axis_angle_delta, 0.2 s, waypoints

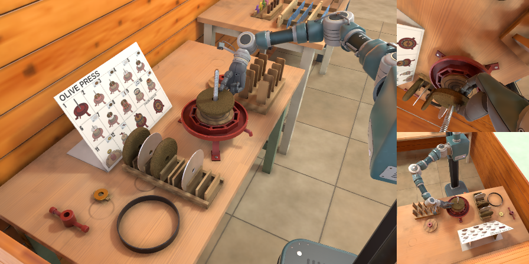R 563 -260 156, 16 98 -6, -4 -5 -100, 19, tips 14 29 124, 24 62 125, 6 63 125, -10 43 56, -22 42 51. Base. Camera 319 700 838, 24 -71 -67, -94 -33 1

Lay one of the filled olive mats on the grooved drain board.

position: -0.2 0.0 -1.4; rotation: -0.99 0.10 0.00 8.2; gripper: 2.1; thumb: 0.0 -0.2 0.0; index: 0.0 0.2 0.0; middle: 0.0 0.2 0.0; ring: 0.0 -0.1 0.0; little: 0.1 -0.1 0.1
